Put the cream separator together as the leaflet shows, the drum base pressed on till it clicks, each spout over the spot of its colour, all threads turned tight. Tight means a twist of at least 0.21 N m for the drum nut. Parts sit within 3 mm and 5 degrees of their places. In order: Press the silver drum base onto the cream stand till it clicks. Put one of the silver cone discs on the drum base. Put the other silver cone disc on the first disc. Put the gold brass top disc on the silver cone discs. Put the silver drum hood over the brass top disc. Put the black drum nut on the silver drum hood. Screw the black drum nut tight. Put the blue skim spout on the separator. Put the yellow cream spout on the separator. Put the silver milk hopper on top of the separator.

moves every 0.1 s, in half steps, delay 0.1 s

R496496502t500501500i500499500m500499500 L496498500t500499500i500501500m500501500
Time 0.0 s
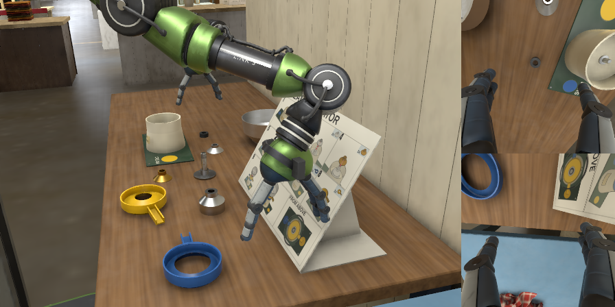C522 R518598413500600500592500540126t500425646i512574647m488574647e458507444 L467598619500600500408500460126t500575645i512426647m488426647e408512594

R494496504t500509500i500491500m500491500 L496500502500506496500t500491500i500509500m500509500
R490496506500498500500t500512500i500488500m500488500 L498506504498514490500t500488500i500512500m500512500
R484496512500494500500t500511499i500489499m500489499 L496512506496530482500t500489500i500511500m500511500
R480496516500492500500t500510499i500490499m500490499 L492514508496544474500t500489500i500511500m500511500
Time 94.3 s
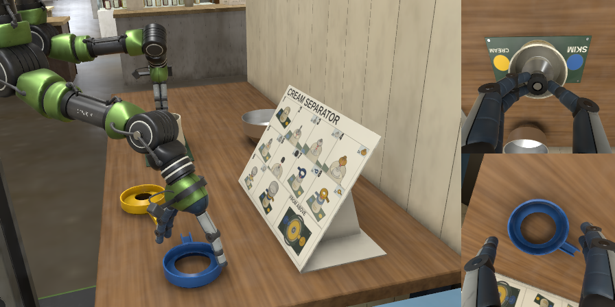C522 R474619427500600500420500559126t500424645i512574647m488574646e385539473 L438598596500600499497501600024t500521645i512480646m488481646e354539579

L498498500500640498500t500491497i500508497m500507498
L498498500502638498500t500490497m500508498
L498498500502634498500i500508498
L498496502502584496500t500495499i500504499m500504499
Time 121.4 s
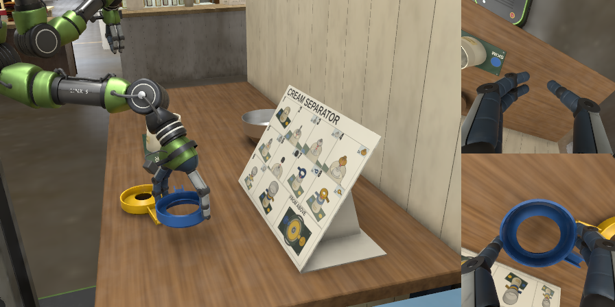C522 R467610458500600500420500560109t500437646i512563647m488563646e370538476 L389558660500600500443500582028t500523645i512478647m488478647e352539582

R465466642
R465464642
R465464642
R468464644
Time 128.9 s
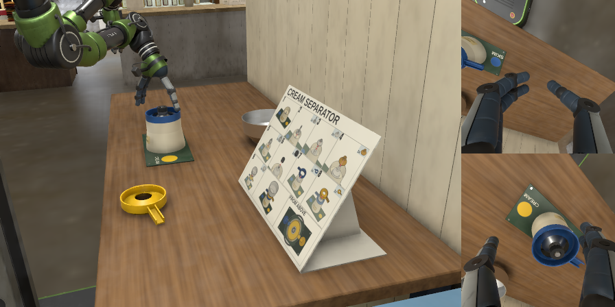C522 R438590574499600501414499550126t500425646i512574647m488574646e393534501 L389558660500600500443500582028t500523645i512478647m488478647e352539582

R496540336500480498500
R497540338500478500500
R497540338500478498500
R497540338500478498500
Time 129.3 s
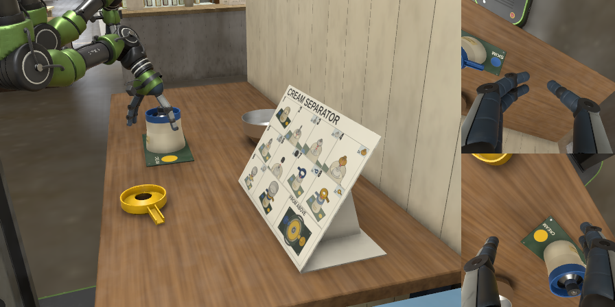C522 R438597547499600501408499540126t500425646i512574647m488574646e384539475 L388558660500600500443500582028t500523645i512478647m488478647e352539582

R496538336498480498500
R497540340500482498500
R495540346500484498500
R495544364500486498500
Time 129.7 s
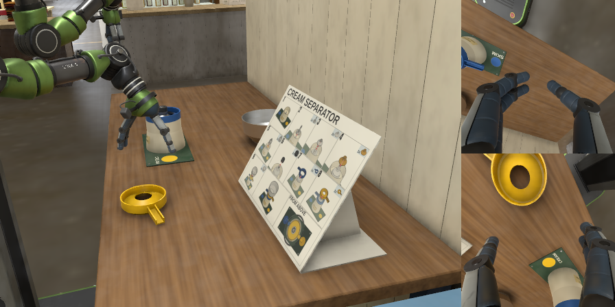C522 R437604519499600500404499528126t500425646i512574647m488574646e369536455 L388558660500600500443500582028t500523645i512478647m488478647e352539582

R495546388500488498500
R496546420
R497546452500496498500
R500540476
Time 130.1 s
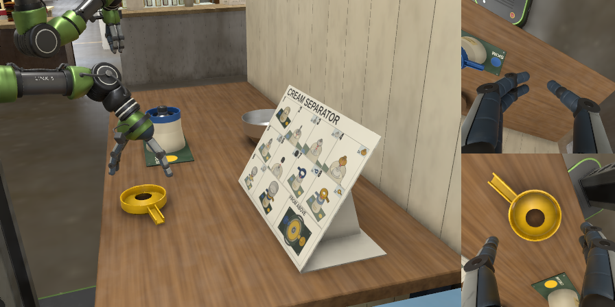C522 R437611499499600501402499521126t500425646i512574647m488574646e354531452 L388558660500600500443500582028t500523645i512478647m488478647e352539582

R499534490
R500522498
hold
R500504500
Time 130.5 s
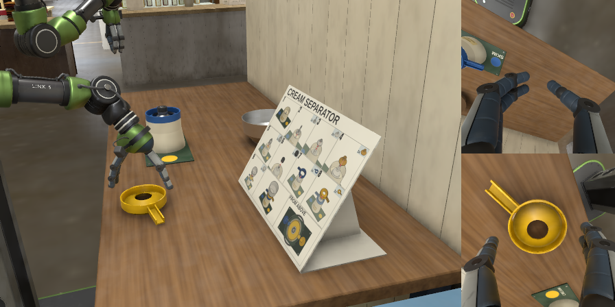C522 R437618496500600501402500520126t500425646i512574647m488574646e353531453 L389558660500600500443500582028t500523645i512478647m488478647e352539582

hold
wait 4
R498500500
hold
hold
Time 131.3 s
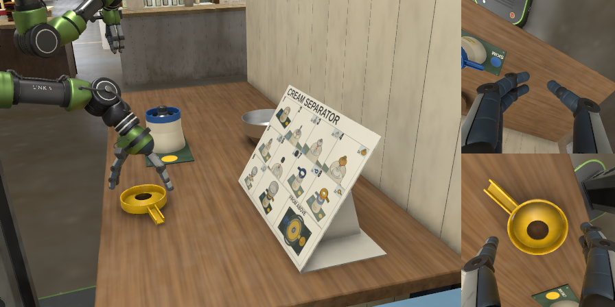C522 R437618496500600501402500520126t500425646i512574647m488574646e353532453 L388558660500600500443500582028t500523645i512478647m488478647e352539582

hold
R500518502
R500534502500498500500
R500546502
R500544502500496500500t500504500i500496500m500495500
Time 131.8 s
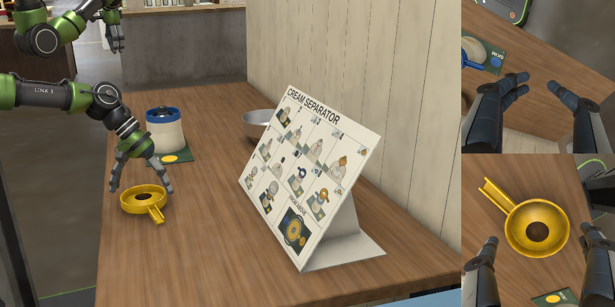C522 R437622496500600501402500520126t500425646i512574647m488574646e354532454 L388558660500600500443500582028t500523645i512478647m488478647e352539582

R498530500t500505500i500495500m500494500
R498516500m500495500
R500504500500502500500t500504500i500496500m500495500
Rt500504500i500496500m500495500
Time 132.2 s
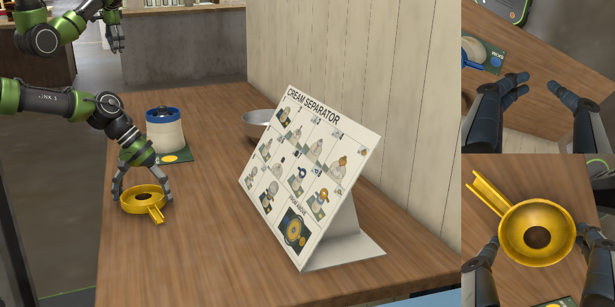C522 R437627497500600500402500518121t500430646i512569647m488568647e356533455 L389558660500600500443500582028t500523645i512478647m488478647e352539582

Rt500504500i500496500m500495500
R498498498500502498500t500504500i500496500m500495500
Rt500499500i500496500m500499500
Rt500501500i500501500m500499500
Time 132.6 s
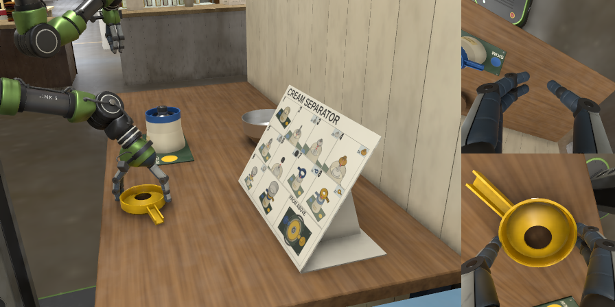C522 R437627497500600500402500520112t500434645i512564647m488563646e357533455 L389558660500600500443500582028t500523645i512478647m488478647e352539582

Rt500508502i500497501m500495501
Rt500516503i500492502m500490502
Rt500518502i500487502m500486502
R500500500t500516502i500487502m500485502
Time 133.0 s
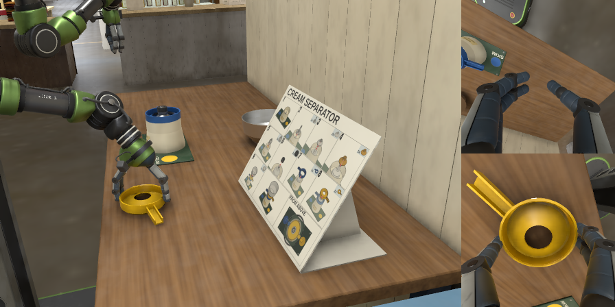C522 R437627497501600500402500520110t500437646i512564647m488563646e356533455 L388558660500600500443500582028t500523645i512478647m488478647e352539582

R500490500i500486502m500484502
R500474500
R499456510
R497444528500502500500
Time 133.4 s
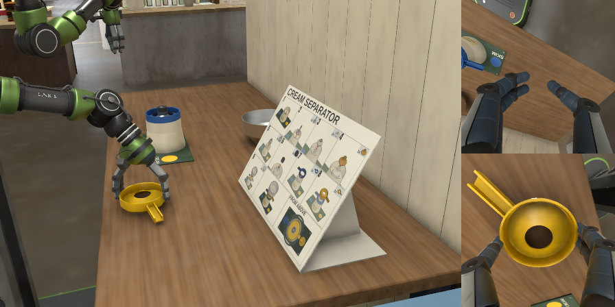C522 R437625497500600500402500520109t500437646i512564647m488563646e356533455 L389558660500600500443500582028t500523645i512478647m488478647e352539582

R497438557500504500500
R498434587500506502500
R500434610500508502500
R500434629500510502500
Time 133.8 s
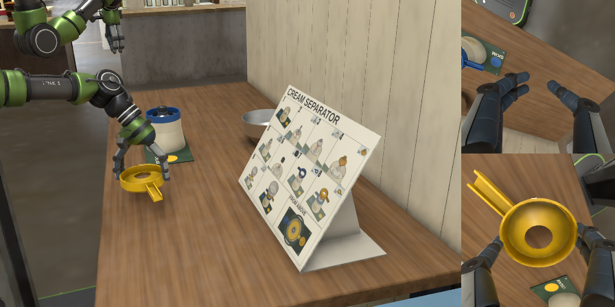C522 R437614507501600500403500522109t500437646i512564647m488563646e360533452 L388558660500600500443500582028t500523645i512478647m488478647e352539582

R499434637500512500500
R497434641500512500500
R497436641500512500500
R497436641500514502500
